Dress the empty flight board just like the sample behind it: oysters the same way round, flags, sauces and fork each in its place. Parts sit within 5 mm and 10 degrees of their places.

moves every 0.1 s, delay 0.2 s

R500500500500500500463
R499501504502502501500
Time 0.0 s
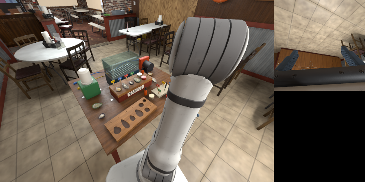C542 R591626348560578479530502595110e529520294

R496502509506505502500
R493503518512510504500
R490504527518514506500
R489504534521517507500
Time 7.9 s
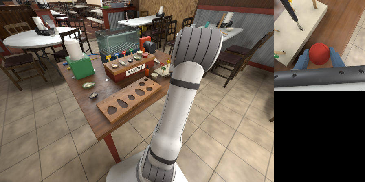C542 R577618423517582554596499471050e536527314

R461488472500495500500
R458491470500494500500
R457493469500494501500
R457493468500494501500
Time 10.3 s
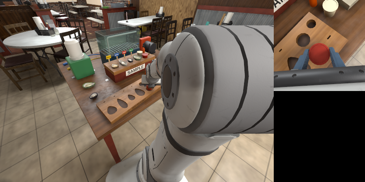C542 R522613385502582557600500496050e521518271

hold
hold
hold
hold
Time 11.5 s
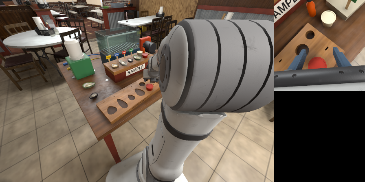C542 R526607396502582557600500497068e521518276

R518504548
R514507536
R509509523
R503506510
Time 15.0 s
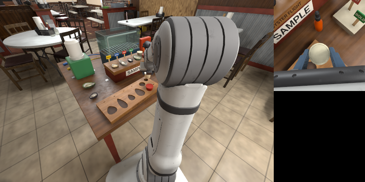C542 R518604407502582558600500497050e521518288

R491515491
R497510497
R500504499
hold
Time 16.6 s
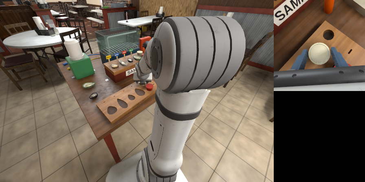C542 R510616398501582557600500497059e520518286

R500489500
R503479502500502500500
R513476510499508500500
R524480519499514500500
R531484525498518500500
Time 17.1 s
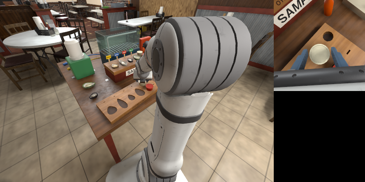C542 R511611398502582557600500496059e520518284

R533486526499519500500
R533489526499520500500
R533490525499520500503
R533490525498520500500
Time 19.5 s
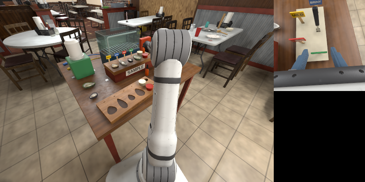C542 R555608431546582535561500421052e524530323

hold
R500499500500500500485
hold
hold
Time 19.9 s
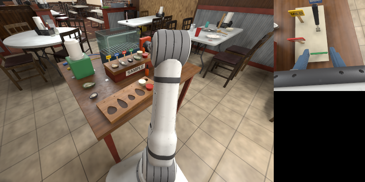C542 R555609432546582535561500421052e524530323

hold
hold
hold
R500493499500500500497
R500486499
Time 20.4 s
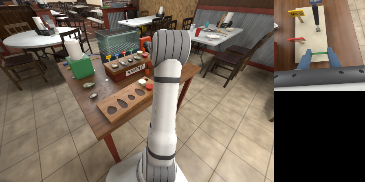C542 R555608432546582535561500421039e524530323

R500480500
R497479499500498500500
R487477493499490501500
R475475485499480501500
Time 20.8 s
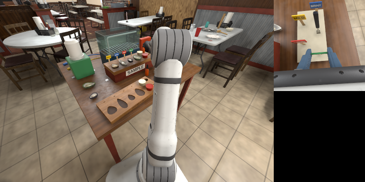C542 R555602432545582535561500421039e523529322

R465480478499472501500
R458488475499468501500
R456494474499467501500
R455497473499466501500
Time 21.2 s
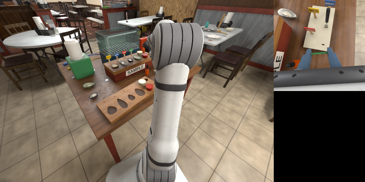C542 R541593424529583548585500448039e522522305

R455499472498465501500
R454499471498465501500
R454500471498466501500
R454500470499466501500
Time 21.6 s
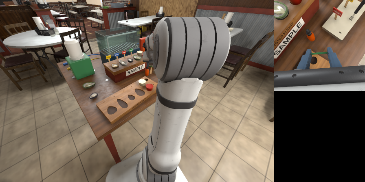C542 R522593412503584554600499495039e521519290

R455502470498465500500
R455505470498465500500
R457510471498467500500
R462515472499470500500
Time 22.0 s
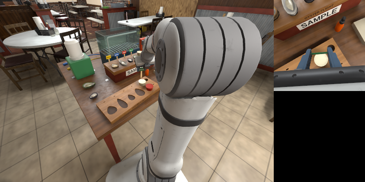C542 R506593401482585550593499537039e521518283

R474518480499479500500
R485518489499489501500
R494512496499495501500
hold
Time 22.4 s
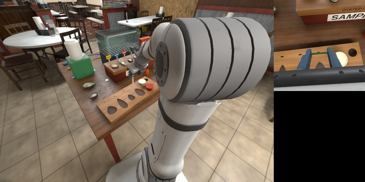C542 R493599391466586539574499567039e521518281

hold
hold
R499502502
R498503503
R498503502
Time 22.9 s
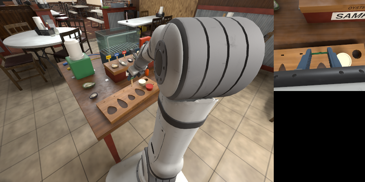C542 R492601391464586538572500569039e520518282

R500503501
R500504500
R500506500
R500508500
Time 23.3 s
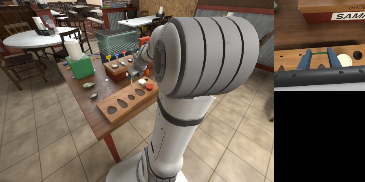C542 R491602391464585538572500569039e520518283

R501510500
R501511500
R500509499
R500506500
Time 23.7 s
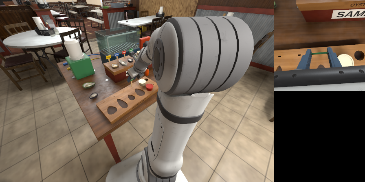C542 R491606391464586538572500569039e520518285

hold
hold
hold
R500500500500500500511
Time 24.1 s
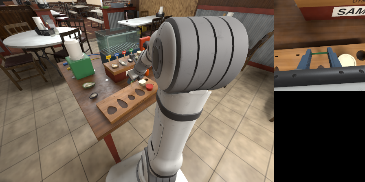C542 R491608392464586538572500569039e520518286

hold
hold
hold
R500495500
R500485500
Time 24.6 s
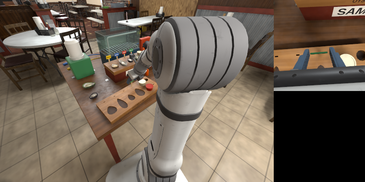C542 R491609392464585538572500569050e520518286

R504475504500503500500
R511469512501509500500
R518471519501514500500
R521477522501517501500
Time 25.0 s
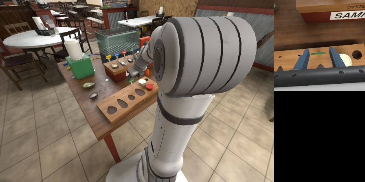C542 R493600394466585540576500565050e520518283

R523485525501518501500
R525489526501518501500
R525491525502518500500
R524492524502519500500
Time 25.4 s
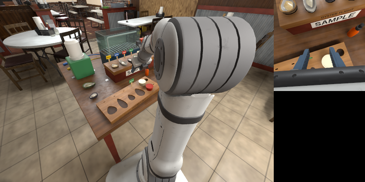C542 R501593402475584547588500547050e521518284

R524495524502519500500
R525497525502519500500
R525501524502518500500
R523505522501517500500
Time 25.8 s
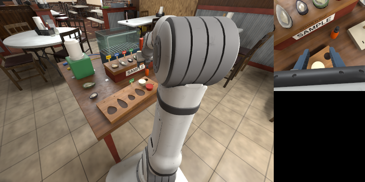C542 R513590414490583555598500518050e521519291

R519511518501514500500
R512515511501509500500
R506513505501505499500
R502507501
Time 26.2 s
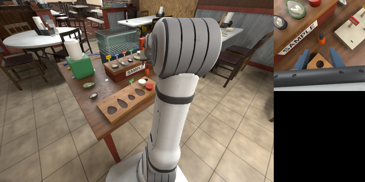C542 R521594421500582557600500499050e521520298

hold
hold
hold
hold
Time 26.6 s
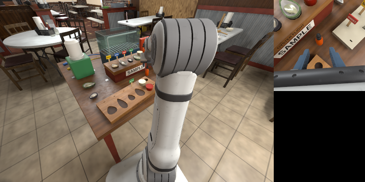C542 R521596422502582557600499497050e521520299

hold
hold
hold
R500507506
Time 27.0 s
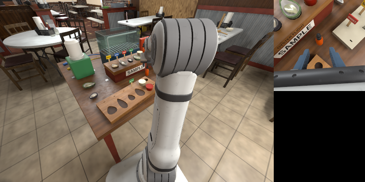C542 R521596421502582557600499497050e521520299

R501516512
R501524518
R501526520
R501527521
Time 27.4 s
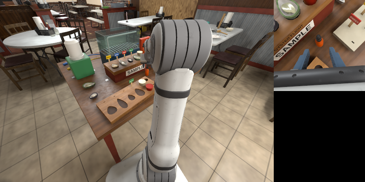C542 R521600425502582557600499497050e521521302

R501526520500500500492
R501522516
R501517513
R501511509
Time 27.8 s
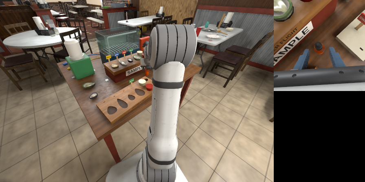C542 R522611433502582557600499497050e521525313

R500506505
R500502502
hold
hold
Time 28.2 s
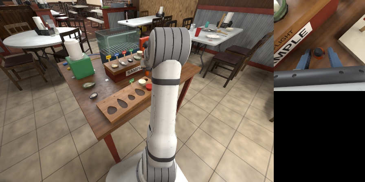C542 R522615437502582557600499497042e521528319

R500500499500500500485
hold
hold
hold
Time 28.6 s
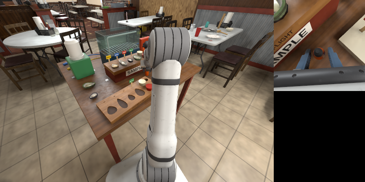C542 R522616437502582557600499497042e521528319

hold
R500500500500500500497
R500498500
R500492500
R500484498
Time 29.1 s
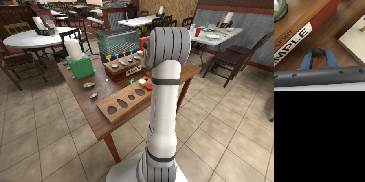C542 R522616436502582557600499497029e521528319

R498476489
R497473479
R495479466
R494488459
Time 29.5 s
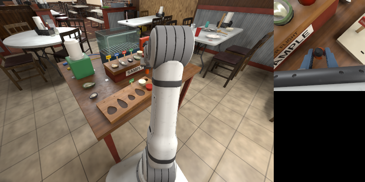C542 R521607432502582557600499497029e521525312

R493496457
R494501462
R496507473
R498509484
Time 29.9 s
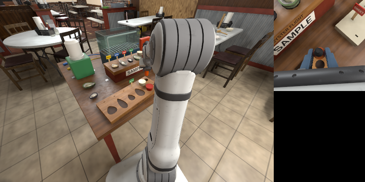C542 R519604416502582557600499497029e520520296

R499507493
hold
hold
hold
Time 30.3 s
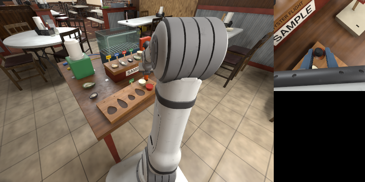C542 R518607411502582557600499497029e520519293

R500502499
R500505498
R500507498
R500507500
R500509500
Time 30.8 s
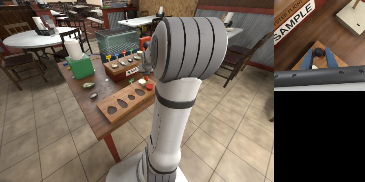C542 R518608411502582557600499497029e520519293

R500510500
R500508500
R500505500
hold
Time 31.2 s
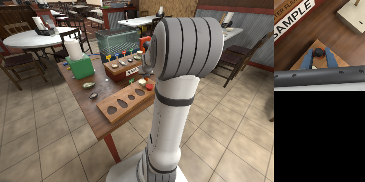C542 R518612411502582557600499497029e520520295

hold
hold
hold
hold
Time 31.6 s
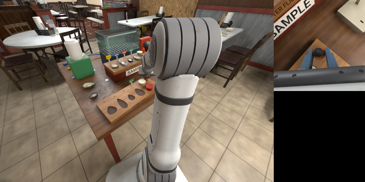C542 R518613411502582557600499497029e520520296

hold
R500500500500500500511
hold
hold
hold
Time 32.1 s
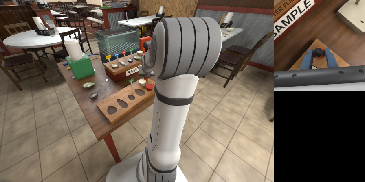C542 R518613411502582557600499497029e520520296

hold
hold
R500497499
R500487500
R500475500
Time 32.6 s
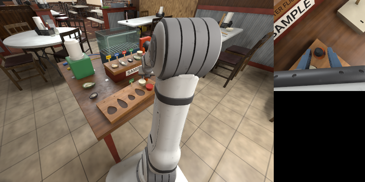C542 R518613411502582557600499497040e520520296

R500463501
R501455501
R503451503500501500500
R505450506500503500500
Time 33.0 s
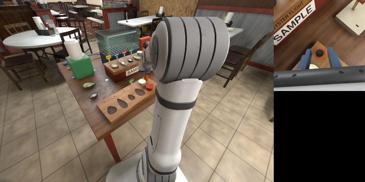C542 R518604411502582557600499497040e520519292

R508450510500504500500
R513453515500506500500
R521463525499511500500
R528476534499515500497
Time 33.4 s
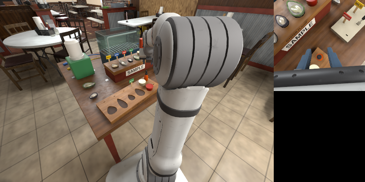C542 R520583413504582557600499494040e521518288

R534492539499518500500
R537502538499519500500
R537508534499520500500
R536509528499520500500
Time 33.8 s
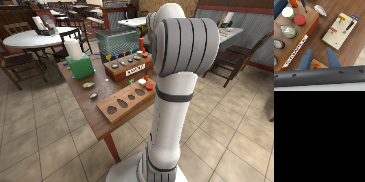C542 R531572425514583554597500474037e521521301

R535507520499520500500
R534507513499520500497
R533509506499520501500
R531512501499519501500
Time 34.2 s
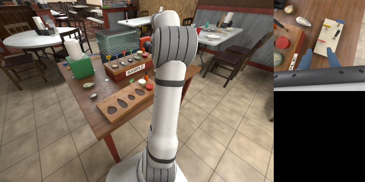C542 R546575437528584546585500448037e524527318

R529518499499518501500
R525523498499516500500
R516524498500510500500
R507520499500504500500
